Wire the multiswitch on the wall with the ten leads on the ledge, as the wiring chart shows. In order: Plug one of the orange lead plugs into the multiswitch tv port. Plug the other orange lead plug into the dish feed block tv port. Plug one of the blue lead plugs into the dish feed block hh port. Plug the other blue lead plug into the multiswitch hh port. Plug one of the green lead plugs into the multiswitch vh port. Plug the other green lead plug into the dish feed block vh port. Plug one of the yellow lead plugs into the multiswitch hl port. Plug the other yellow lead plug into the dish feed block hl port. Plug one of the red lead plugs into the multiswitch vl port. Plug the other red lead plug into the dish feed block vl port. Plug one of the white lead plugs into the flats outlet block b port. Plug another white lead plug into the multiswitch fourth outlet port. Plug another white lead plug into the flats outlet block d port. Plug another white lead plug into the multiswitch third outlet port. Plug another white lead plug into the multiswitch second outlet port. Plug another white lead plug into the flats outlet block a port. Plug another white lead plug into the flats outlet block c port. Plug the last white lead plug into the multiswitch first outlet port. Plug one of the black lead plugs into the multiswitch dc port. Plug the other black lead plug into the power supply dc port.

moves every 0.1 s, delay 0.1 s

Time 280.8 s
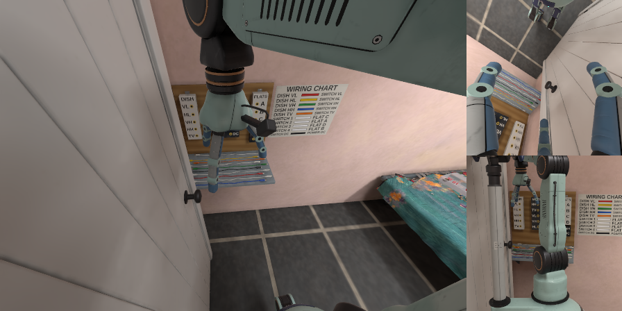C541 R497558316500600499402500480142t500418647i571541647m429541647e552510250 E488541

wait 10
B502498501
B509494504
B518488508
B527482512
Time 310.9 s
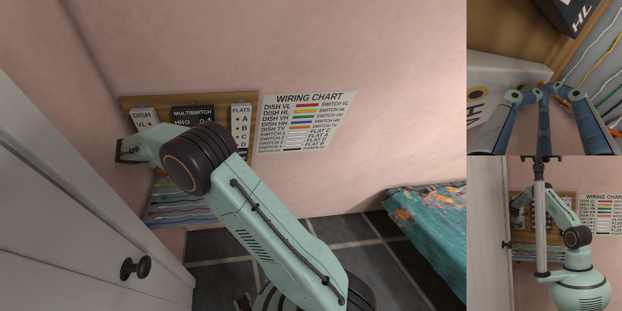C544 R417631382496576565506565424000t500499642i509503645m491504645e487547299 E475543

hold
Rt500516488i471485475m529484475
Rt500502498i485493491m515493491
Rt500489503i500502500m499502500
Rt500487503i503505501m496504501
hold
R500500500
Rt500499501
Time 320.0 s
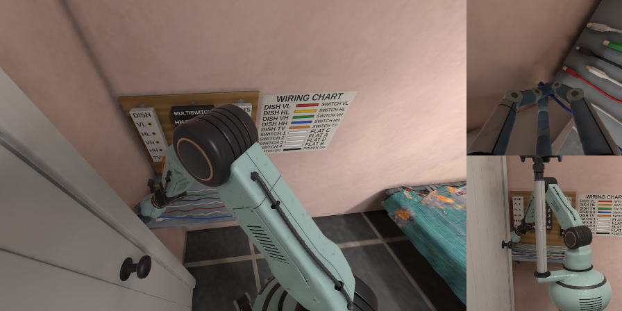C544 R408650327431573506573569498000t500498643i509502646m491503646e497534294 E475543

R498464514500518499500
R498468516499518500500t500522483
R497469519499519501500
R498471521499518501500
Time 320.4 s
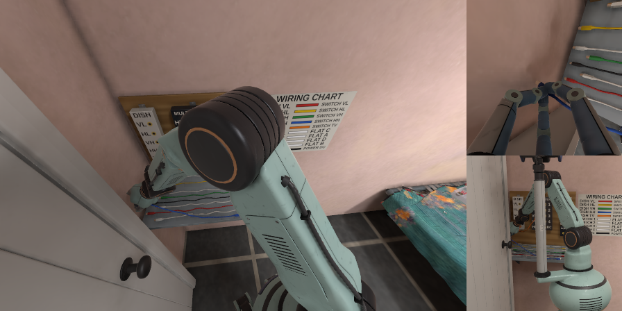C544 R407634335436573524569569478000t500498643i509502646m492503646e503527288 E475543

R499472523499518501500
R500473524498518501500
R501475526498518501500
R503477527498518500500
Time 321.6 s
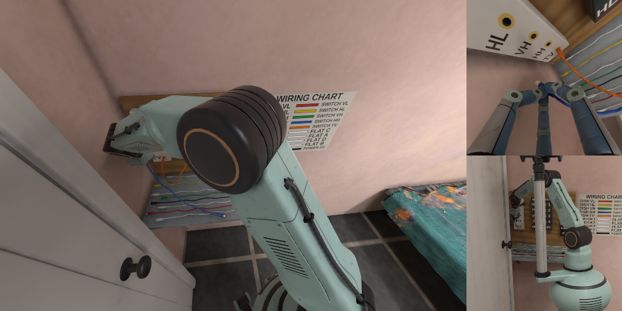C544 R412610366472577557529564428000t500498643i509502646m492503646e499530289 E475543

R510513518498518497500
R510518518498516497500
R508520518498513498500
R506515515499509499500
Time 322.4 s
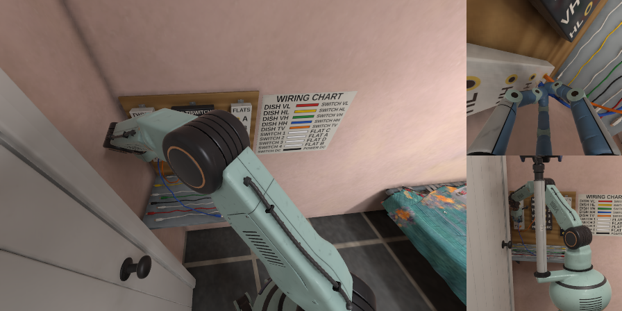C544 R418619378494580559508560420000t500498643i509502646m492503646e491540296 E475543

hold
hold
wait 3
R499500502499502500500
R499500505498503500500
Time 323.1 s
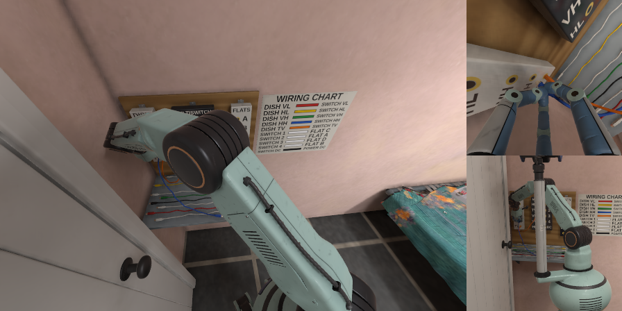C544 R418619378494580559508560420000t500498643i509502646m492503646e491541296 E475543

R499500506497503500500
R498500506497503500500
R499500506
R499500506
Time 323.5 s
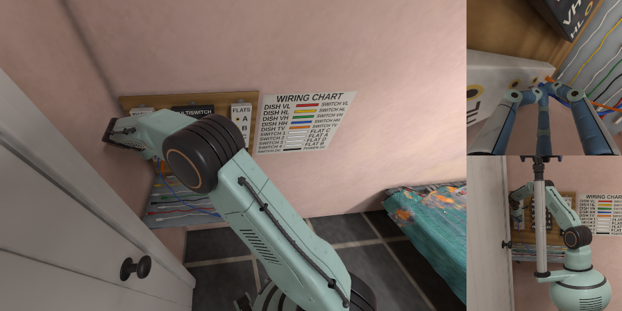C544 R417619380497583556505556417000t500498643i509502646m492503646e489544298 E475543

R500499504
R500500504
hold
hold
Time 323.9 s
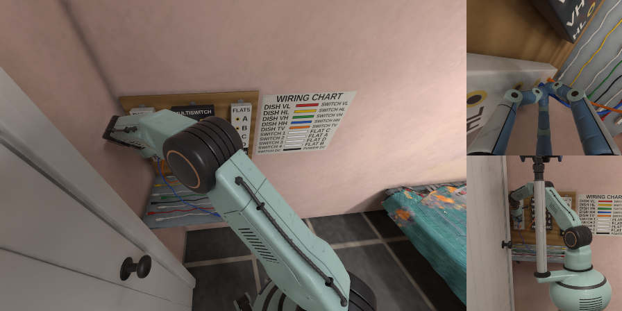C544 R417619382497583556504556417000t500498643i509503646m492504646e489545299 E475543

hold
hold
R499501503501500500500
R499501506502500500500
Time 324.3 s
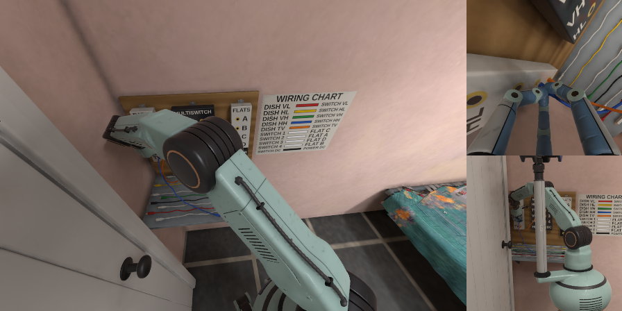C544 R417619382497583556504556417000t500499643i509503646m492504646e489545299 E475543

R498500509503500500500
R498500511504500500500
R498501511504500501500
R499501510
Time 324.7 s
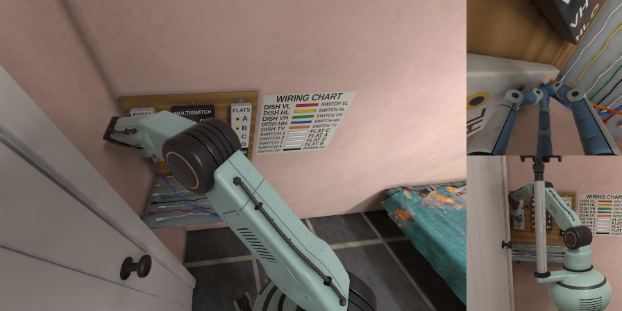C544 R417619384497581559504559420000t500500642i509504646m492505646e488546300 E475543

hold
hold
hold
R500501501
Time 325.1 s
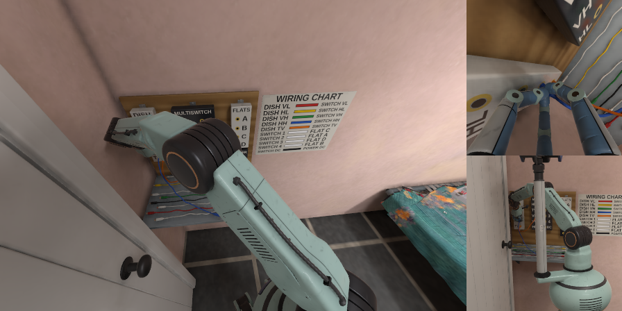C544 R417619384497580560504560420000t500500642i509504646m492505646e488546300 E475543

R500501497
R501501496
hold
hold
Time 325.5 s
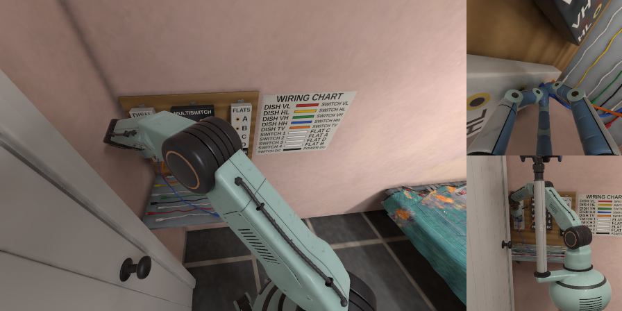C544 R417619383497580560504561420000t500499642i509502646m492504646e489544298 E475543

hold
R500500499
hold
hold
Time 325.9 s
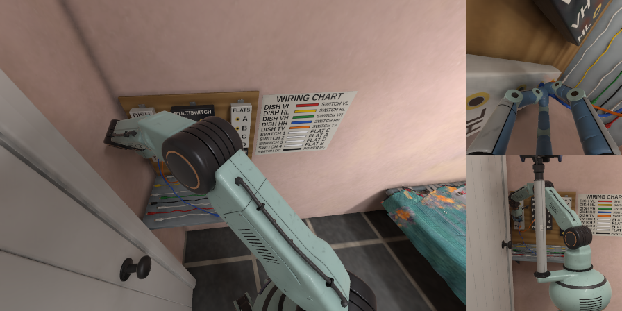C544 R417619383497580561504561421000t500499643i509502646m492504646e489544298 E475543

hold
Rt500520485i466483468m534482468
Rt500510493i476489482m523488482
Rt500495501i493499495m506498495
Rt500487504i503505501m496504501
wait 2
Rt500496501i502504501m498503501
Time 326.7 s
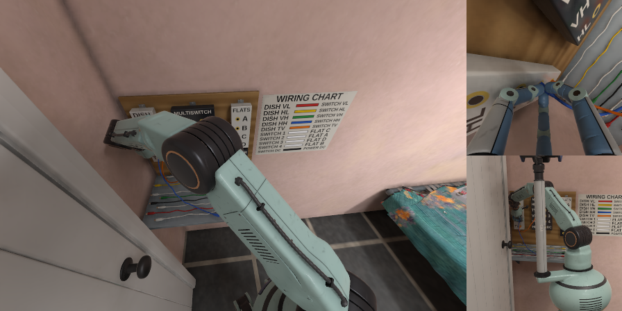C544 R417619383497580560504561421009t500488646i512505647m489506647e489544298 E475543

R500500501m499501500
Ri500502500
Rt500499501i499501499m500499499
hold
R500500500t500497501i500502499m499500500
R500500498t500496501
R500498496t500493501i503503500m497502500
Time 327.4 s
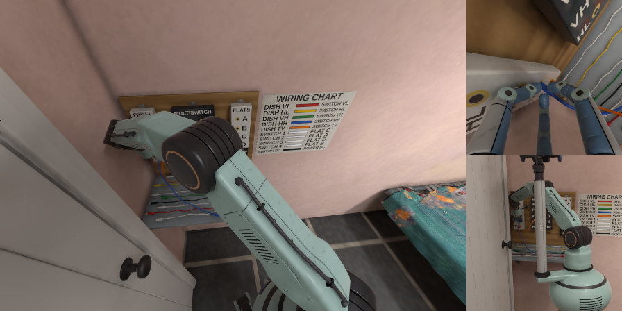C544 R417619382497580561504561421013t500486647i513508646m488507646e489544298 E475543

R501495494
R501493494t500495499i505502500m495503500
R501492494t500498499
R504489492499502500500i502500500
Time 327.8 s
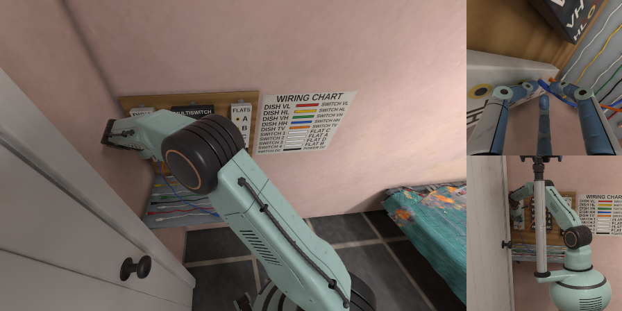C544 R417616380497580560504561421023t500479647i516510646m484509646e490542296 E475543

R511481485498504502500
R518474478497507504500
R526470472496511505500
R532472470495513505500
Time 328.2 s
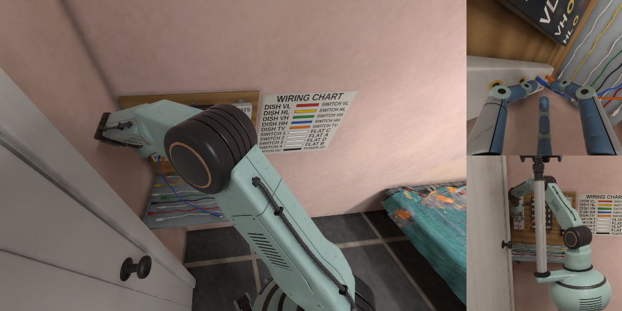C544 R423607372498581558495558419025t500479646i518510646m482510647e498532291 E475543

R537475469495514505500
R539481468495515505500
R539488466495516504500
R538494465495518502500
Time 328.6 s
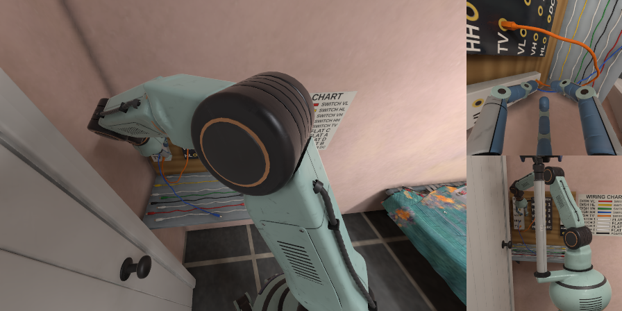C544 R439598358502585553473552419025t500479646i518510646m482510647e512520282 E475543

R535502466496519501500
R531510469497519499500
R528517472497520498500
R525522477498520497500
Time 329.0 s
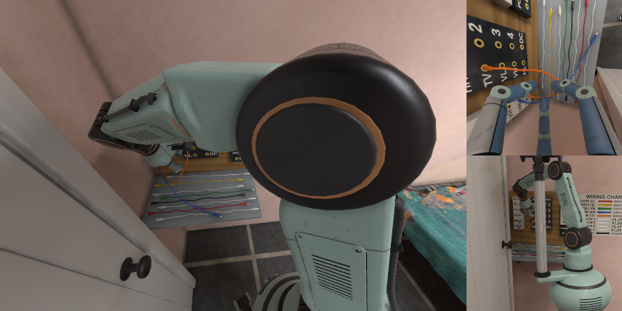C544 R454599344515587547451548427025t500479646i518510646m482510647e518516277 E475543

R523526480498519496500
R521528483498519496500
R520530487499519497500
R520533489499519496500
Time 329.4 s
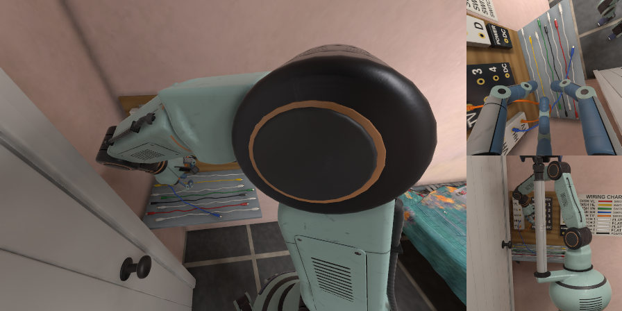C544 R464611335532587538434549443025t500479646i518510646m482510647e515518278 E475543

R518533490499519496500
R517533490499518496500
R517534491500518496500
R515534492500519496500
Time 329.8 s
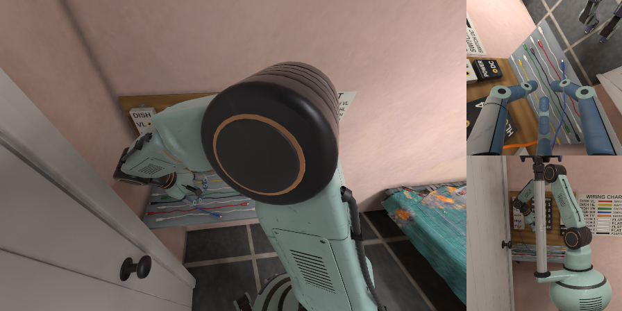C544 R473625330546585527424553463025t500479646i518510646m482510647e507523283 E475543

R513534492500519496500
R512534491500518496500
R510534491500518495500
R509534490500518495500
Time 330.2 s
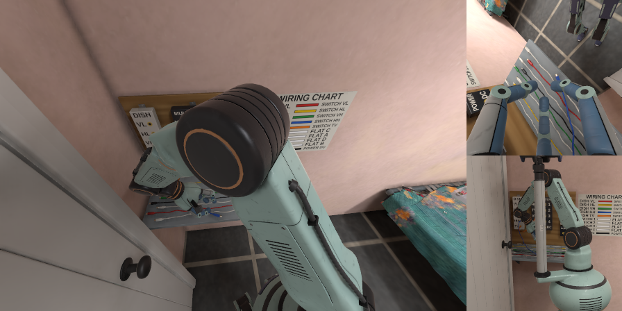C544 R479640326557581512420559486025t500479646i518510646m482510647e498531290 E475543

R507532490500517495500
R505528491500515496500
R503520494500510497500
R502511496500505498500
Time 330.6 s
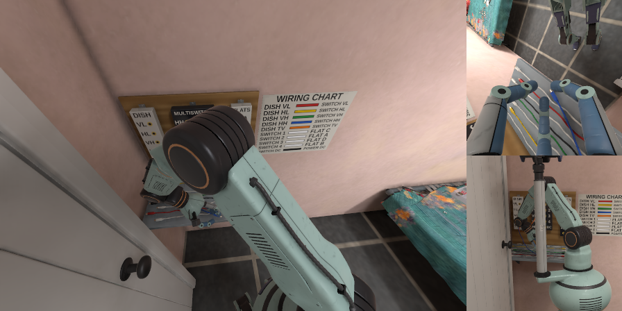C544 R482653321565576498424565505025t500479646i518510646m482510647e491540295 E475543

R501505498500502500500
hold
hold
R498502505i501500500
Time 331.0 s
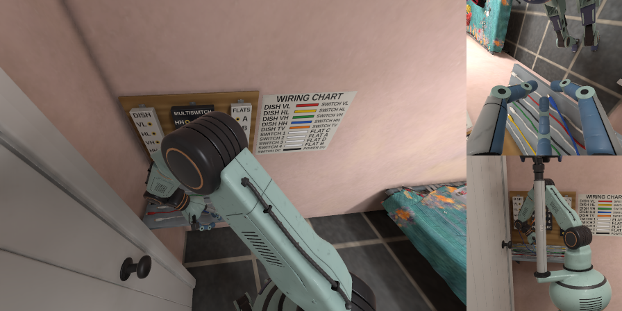C544 R482655321565576496424565507025t500479646i518510646m482510647e491541296 E475543

R496507511501500499500
R496517519
R497523525500499499500
R499520520500500499500
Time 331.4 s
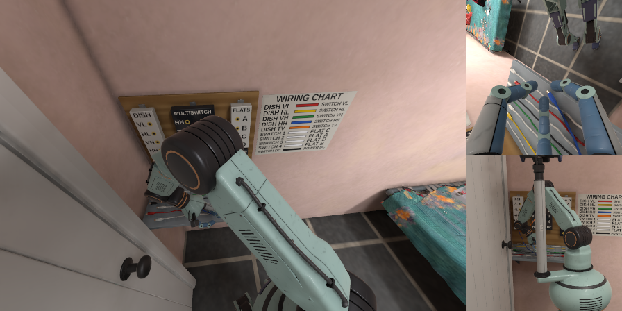C544 R481660327566575496425566508026t500479646i518510646m482510647e488548301 E475543

R500514511500500499500
R501507504
hold
hold
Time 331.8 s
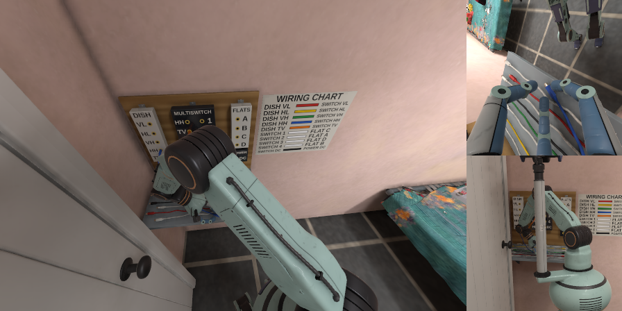C544 R481665331567574496426567507026t500479646i518510646m482510647e486552303 E475543

hold
R500503504499506501500t500505500i496498500m504498500
R500506507499511501500
R500508508499513501500m504498500
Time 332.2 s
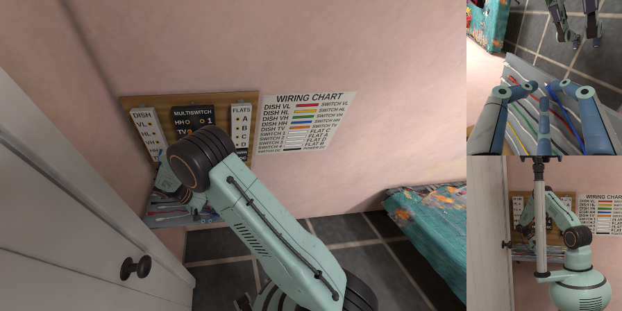C544 R481667333566575490426566513020t500482647i516509646m484509647e487554306 E475543

R500508507499513501500t500503499i497498499m504498498
R501508504499508501500t500507497i491495496m510494495
R501507502t500502499i497499499m503498499
R500505500t500505498i494497497m506496497
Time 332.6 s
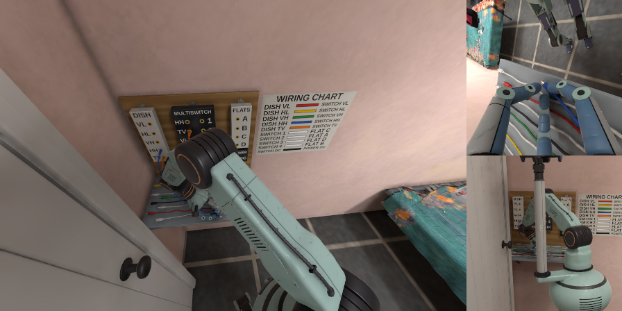C544 R481670334563575481428566521006t500488645i510506644m491505644e487558310 E475543

R500504500t500504498i494497497m505497497
R501502501t500502499i497498498m503499498
R502500502t500493502i504503502m495504502
R502499502t500488503i509507503m490507503
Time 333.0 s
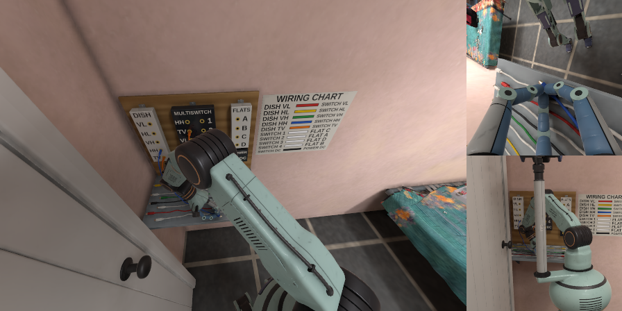C544 R481671335563575482428566521004t500489644i509504643m492504643e487558310 E475543

R502499503t500489503i510507504m489507504
R502499503t500491501i510506502m490506502
R502499502i506503501
Ri503502500
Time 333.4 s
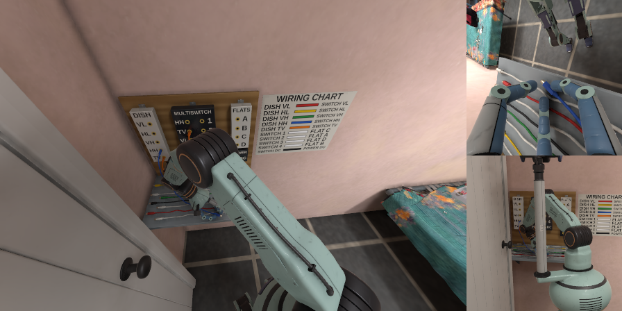C544 R482670336563575482428566521031t500476646i520512647m480511646e488558311 E475543

R501499500
R500496500
R499493500t500504500i495497500m504498500
R496495497
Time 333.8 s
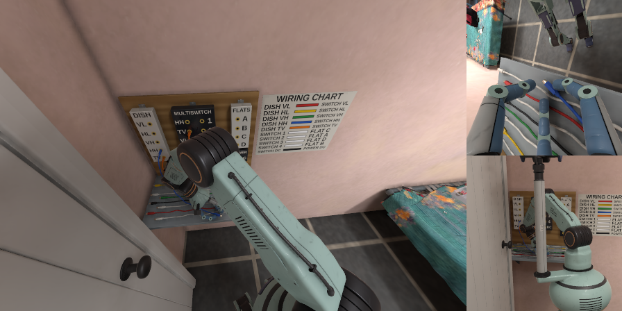C544 R482669336563575482428566521032t500476646i521512647m479512646e488557310 E475543

R494499495t500504500m504498500
R495501496t500502500i499499499
Rt500506498i491495496m508495497
Rt500503500i499499500m502499500
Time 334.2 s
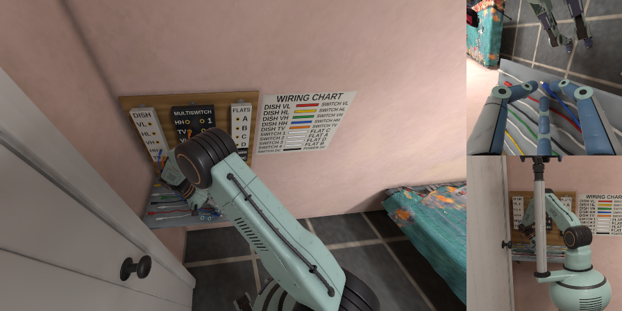C544 R481669334563575482428566521021t500481646i516509646m484509646e487557309 E475543

Rt500506497i491495496m508495496
R500502500t500498501i502501501m498501501
R500504500t500499501i503502501
hold
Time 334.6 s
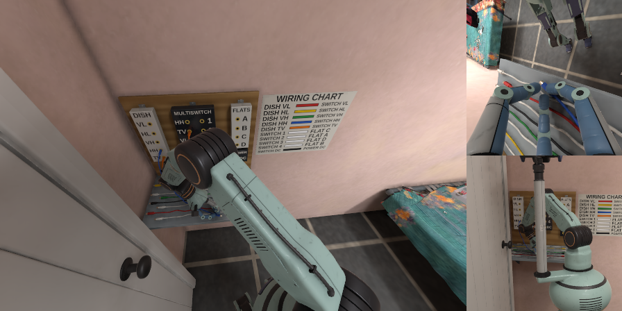C544 R481669334563575482428566521015t500483646i513507645m486508645e487557310 E475543

hold
hold
R500501500
R501503500500500499500
R501504500
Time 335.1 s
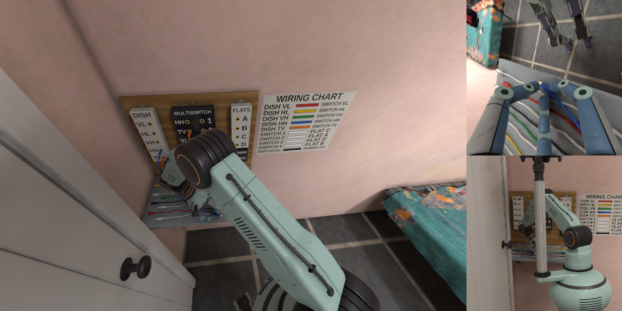C544 R481670334564575482428566521019t500483646i515509646m485509646e487558310 E475543

R500504500
hold
Rm500501501
R500501500
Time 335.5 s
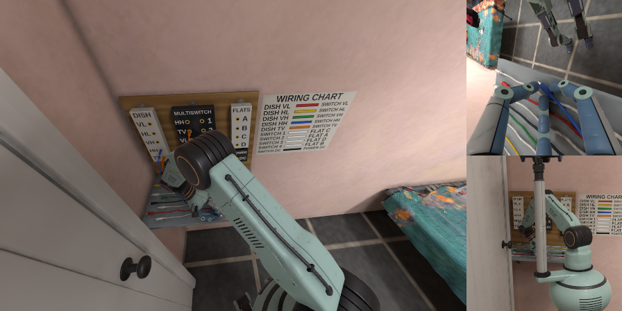C544 R481671334564575482428566521019t500483646i515509646m485508646e486559310 E475543

hold
Rm500502501
Rt500505500i497498500m504500501
R501501501m504499500
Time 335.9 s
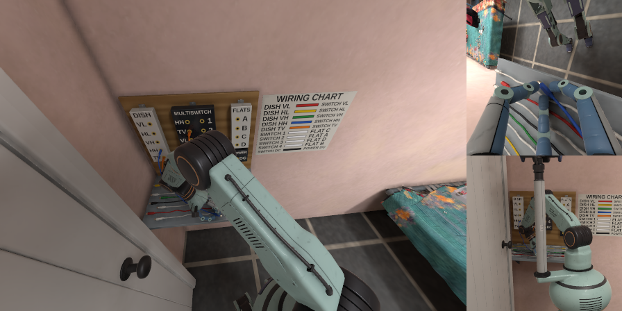C544 R481671334564575482428566521018t500483646i515509646m485507646e486559310 E475543

Ri496498500m505499500
Rt500505500i496498500m505498500
Rt500505500i496498500m504499500
Ri501500500m500501500
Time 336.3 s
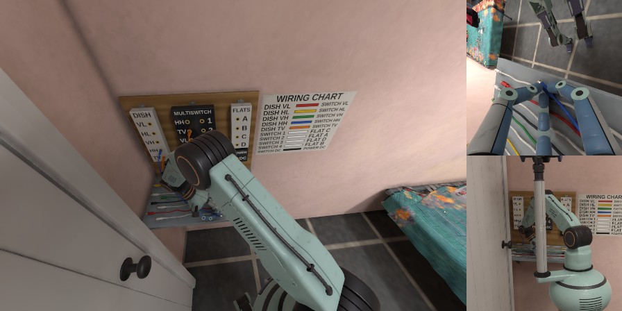C544 R481671335564575482428566521007t500490647i512507647m489505647e486559310 E475543

Rt500505500i501501500
Rt500505500
Rt500505500
Rt500505500
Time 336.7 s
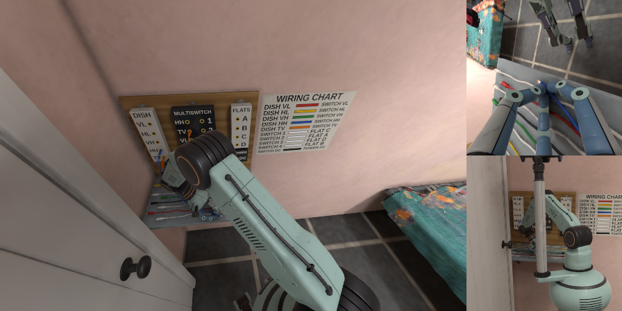C544 R481671335564575482428566521005t500495647i513507647m489505646e486559310 E475543

Rt500505497i492496496m507497497
Rt500506496i491495496m508496496
Rm508496496
hold
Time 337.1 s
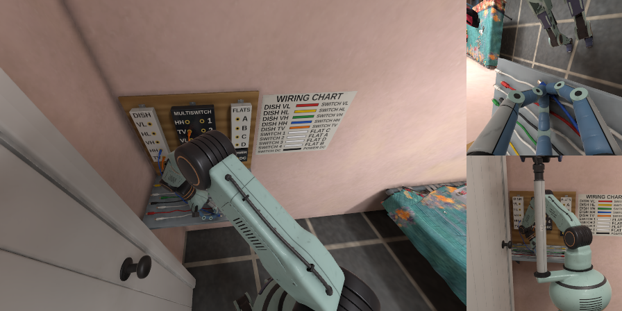C544 R481671335564575482428566521001t500497646i510505646m490505646e486559310 E475543

hold
Rt500503498i495498498m506497497
R500499501t500496500i499500499m501500499
R500497500t500488500i504503500m496503500
R500496500t500487501i505504501m495504501
R500495499i505504501m495504501
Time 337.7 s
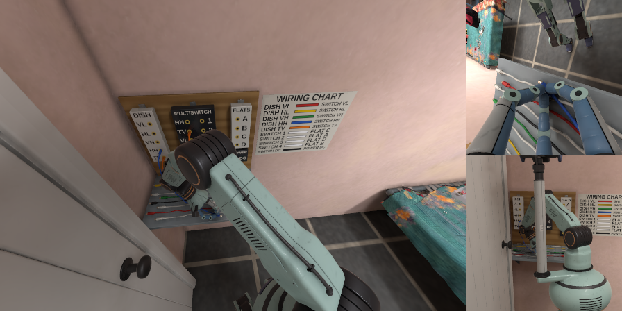C544 R481670335564575482428566521011t500487646i512507646m488507646e487558310 E475543

R500493498i503502501
R499491496t500498500
R499490494
R500493496
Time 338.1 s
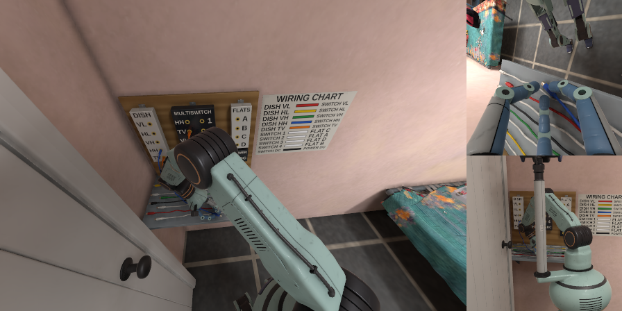C544 R481667333564575482428566521019t500483647i515509646m485509647e488555308 E475543

R500498499
hold
hold
hold
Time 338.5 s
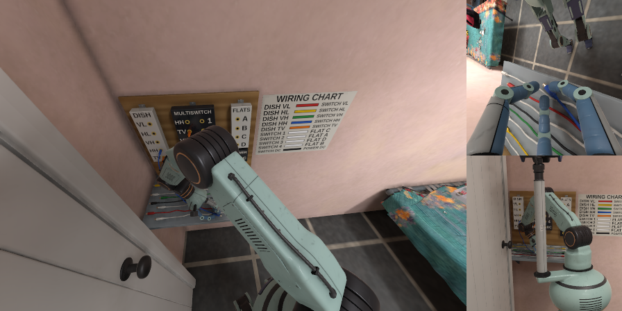C544 R481666333564575482428566521019t500482647i515509646m485509647e488555308 E475543

hold
hold
hold
hold
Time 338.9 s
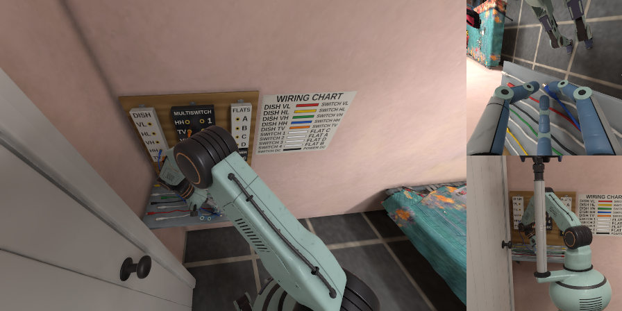C544 R481666333564575482428566521019t500482647i515509646m485509647e488555308 E475543

hold
hold
hold
hold
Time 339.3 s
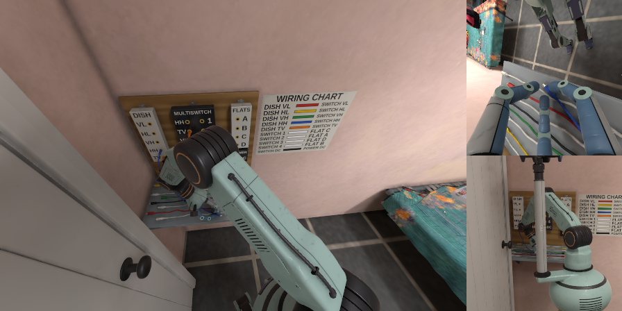C544 R481666333564575482428566521019t500482647i515509646m485509647e488555308 E475543

hold
R500501500500501500500t500505500i496498500m504497500
R501502501500501499500
R502503503499501498500t500505500i496497500m504497500
R502504503499502498500t500502499i497498499m503498499
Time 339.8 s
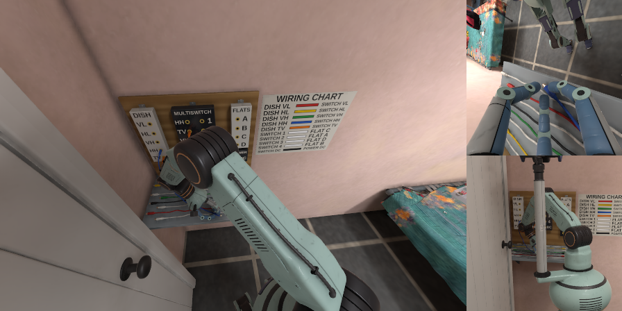C544 R481667333564574481429567521012t500486647i512507647m488507647e487556309 E475543

R502504503t500508496i490494494m510494494
R502504504500501498500t500504498i495497497m505497497
R502505503500501498500t500507497i491495495m509495495
R501505502499501499500t500506497i492496496m508496495
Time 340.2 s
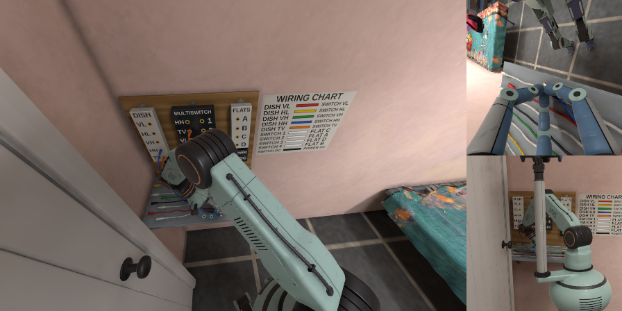C544 R482668335566572479431569522000t500491645i507504644m493504644e487560311 E475543

R501505501t500500501i500500501m500500501
R500506500t500499501i501501501
R500506500t500496502i504503503m496503503
R500499500t500498501i503503503m498502502
